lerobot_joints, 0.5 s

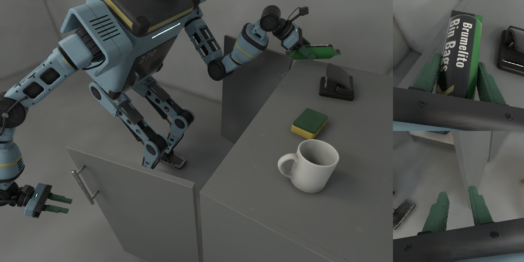R joints -15 59 -20 49 13 76 19, 93 -584 474, 69 50 -52, 60 -80 3, 30. L joints 76 -10 -1 107 -28 -93 3, 674 261 868, 76 30 -57, 31 -95 -9, 50. Torso joints 244. Camera 804 -714 1275, -43 61 -66, 84 54 -4
{"right_j1.pos": -15.4, "right_j2.pos": 59.3, "right_j3.pos": -20.0, "right_j4.pos": 48.9, "right_j5.pos": 13.5, "right_j6.pos": 75.6, "right_j7.pos": 19.0, "right_grip.pos": 28, "left_j1.pos": 76.2, "left_j2.pos": -10.1, "left_j3.pos": -1.2, "left_j4.pos": 107.5, "left_j5.pos": -27.6, "left_j6.pos": -93.1, "left_j7.pos": 3.4, "left_grip.pos": 45, "t1.pos": 243.9}

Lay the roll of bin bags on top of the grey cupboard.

{"right_j1.pos": -15.3, "right_j2.pos": 59.2, "right_j3.pos": -20.1, "right_j4.pos": 48.8, "right_j5.pos": 13.4, "right_j6.pos": 75.7, "right_j7.pos": 19.0, "right_grip.pos": 28, "left_j1.pos": 87.2, "left_j2.pos": -5.5, "left_j3.pos": 5.8, "left_j4.pos": 83.2, "left_j5.pos": -12.7, "left_j6.pos": -83.7, "left_j7.pos": -3.3, "left_grip.pos": 36, "t1.pos": 244.0}
